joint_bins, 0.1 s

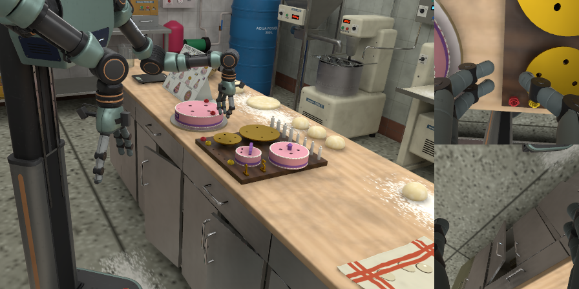R joints -28 119 131 -88 51 137, 359 -359 267, 0 0 -100, 0 100 0, 126, tips 0 -75 146, 12 74 147, -12 74 147. L joints 15 35 84 32 -101 127, 477 463 127, -2 3 -100, 65 -76 -4, 27, tips 0 22 145, 12 -22 147, -12 -21 147. Torso joints 928. Base. Camera 766 -1165 727, -17 89 -41, 97 22 6

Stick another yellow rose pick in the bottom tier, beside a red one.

128 128 128 128 128 128 255 128 128 128 128 128 128 128 128 128 131 115 130 115 124 130 55 128 128 128 128 128 128 128 128 128 128 128 128 128
